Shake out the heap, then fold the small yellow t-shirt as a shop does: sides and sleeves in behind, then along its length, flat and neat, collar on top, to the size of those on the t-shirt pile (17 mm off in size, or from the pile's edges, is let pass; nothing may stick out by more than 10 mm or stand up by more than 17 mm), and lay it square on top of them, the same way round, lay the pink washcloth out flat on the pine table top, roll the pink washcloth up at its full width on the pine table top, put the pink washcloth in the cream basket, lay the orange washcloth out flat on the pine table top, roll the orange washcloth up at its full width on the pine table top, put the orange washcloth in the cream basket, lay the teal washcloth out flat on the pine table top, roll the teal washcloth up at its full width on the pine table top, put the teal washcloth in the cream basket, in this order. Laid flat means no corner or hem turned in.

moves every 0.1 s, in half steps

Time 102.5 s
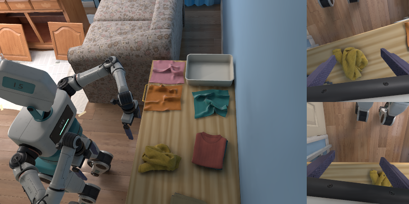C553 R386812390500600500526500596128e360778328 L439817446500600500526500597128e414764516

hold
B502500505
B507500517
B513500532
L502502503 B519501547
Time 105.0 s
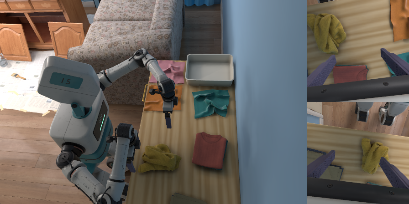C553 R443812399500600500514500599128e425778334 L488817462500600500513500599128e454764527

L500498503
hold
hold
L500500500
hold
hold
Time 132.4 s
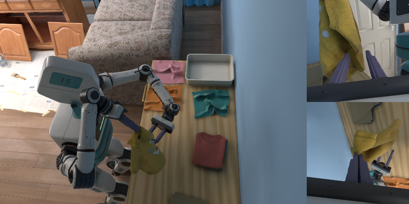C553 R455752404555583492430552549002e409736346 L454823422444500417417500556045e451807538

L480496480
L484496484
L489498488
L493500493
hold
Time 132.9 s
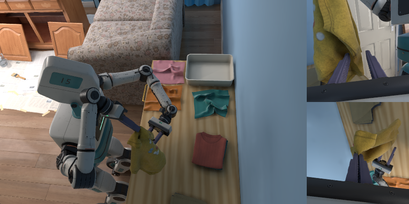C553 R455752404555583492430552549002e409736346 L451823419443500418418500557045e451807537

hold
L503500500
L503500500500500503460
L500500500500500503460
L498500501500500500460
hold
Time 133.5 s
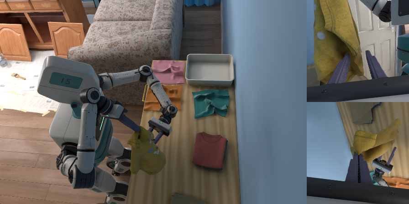C553 R455752404555583492430552549002e409736346 L451823419444499417417500556039e451807537

L500500500500500500461
hold
hold
hold
hold
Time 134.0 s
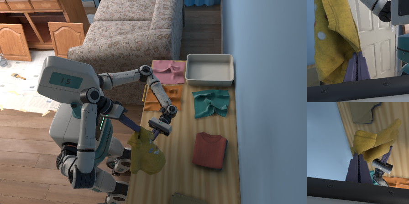C553 R455752404555583492430552549002e409736346 L451823419444499417417500556003e451807537

hold
hold
hold
hold
hold
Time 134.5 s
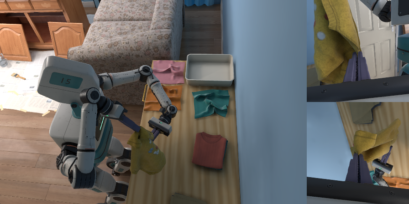C553 R455752404555583492430552549002e409736346 L451823419444499417417500556003e451807537

hold
hold
hold
hold
hold
hold
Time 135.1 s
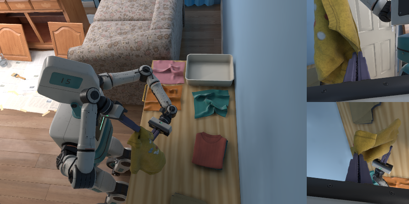C553 R455752404555583492430552549002e409736346 L451823419444499417417500556003e451807537

L503498510503498498500
R498502501 L503496522507496493500
R498504504 L506492533512492489500e487458541
R500504503e492494496 L506490543516490488500
R500504503499498498500e487492495 L509486550520488486500
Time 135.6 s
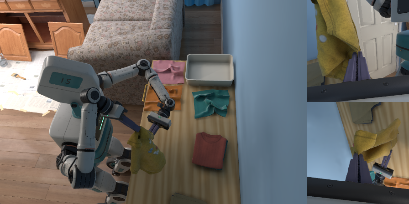C553 R455753404555583491430552549002e409735346 L452821426449510415414501551003e448800546

R498504504e487494495 L510486555520488483500
R498506504e488494497 L508482556520488483500
R498506504e488494497 L507482554521488485500
R498504504e488494497 L509480550521488485500
R498504504e489494498 L509478550520488483500
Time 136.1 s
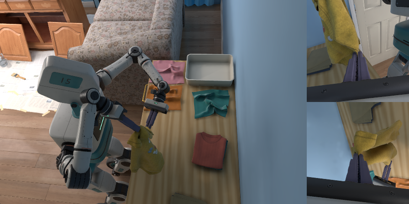C553 R455754405556583492430553548002e405733345 L455816440463534413409505541003e438786561

R499506506502498499500e493498497 L508476549522488482500
R499506506 L508476546523486484500
R498506504 L509474543521486485500
R498506504 L506472543520488483500
R498506504 L506472540520488483500
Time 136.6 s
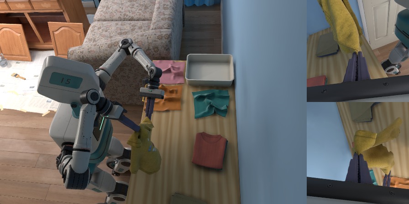C553 R455756406556582493429553548002e404733345 L457810452480553418406512531003e426777569

R498506504499500498500 L507470537521486485500
R498506504 L507470534521486485500
R498504504 L506468533523488484500
R499504506 L508466531522486482500
R499506506 L507464530522486482500
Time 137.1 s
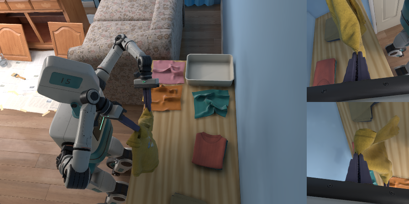C553 R454758408557582492430553547002e405733345 L459801463502572430405523522003e420771572

R496506505 L504464529524486483500
R496506505 L504460529524486483500
R498506504 L505458528523484481500e490458490
R498506504 L505456528523484481500e491454487
R496506505 L503452528524486483500
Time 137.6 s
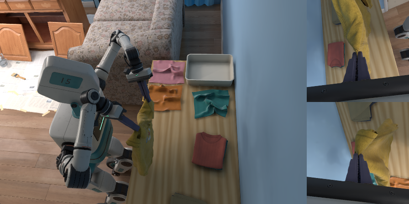C553 R454759409557582492430553547002e405733346 L461791470522582447407535515003e417760569

R497506507 L503450525523486484500
R499506506 L503448525523486481500
R498506504 L502446523523484481500
R496506505 L501446522523484481500
R496506505 L501444519522486482500e487444468
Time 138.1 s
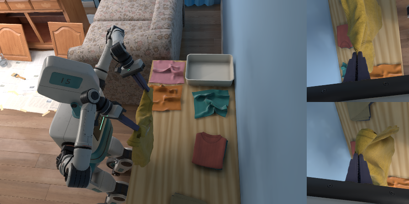C553 R453761411557582492430553547002e406733346 L461775477544585473413549511003e416747563

R498506504 L502446516521486485500
R498506504 L500450514520488486500
L500462510515490487500
R500502503 L500472507510492490500
L500486503
